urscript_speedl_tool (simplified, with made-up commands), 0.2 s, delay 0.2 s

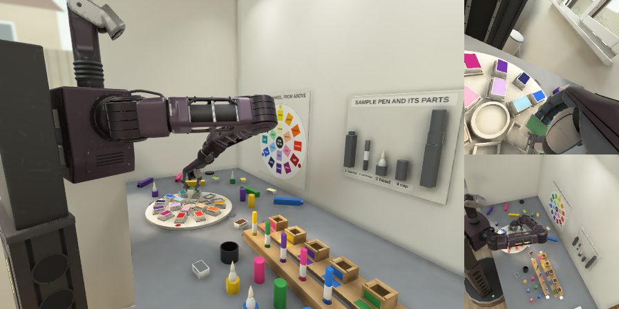R -153 289 833, 0 100 0, -98 0 18, 19, tips 12 24 104, 19 56 105, 5 55 105, -8 35 48, -18 34 44. Base. Camera 349, 0 19 98, 100 1 0

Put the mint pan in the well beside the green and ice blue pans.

speedl(in_tool([0.000, -0.002, 0.003, 0.02, -0.01, -0.03]), a=5)
rq_move(240)
set_thumb([0.000, 0.000, 0.000])
set_index([0.000, 0.000, 0.000])
set_middle([0.000, 0.000, 0.000])
set_ring([0.000, 0.000, 0.000])
set_little([0.000, 0.000, 0.000])
set_base([0.000, 0.000, 0.00])
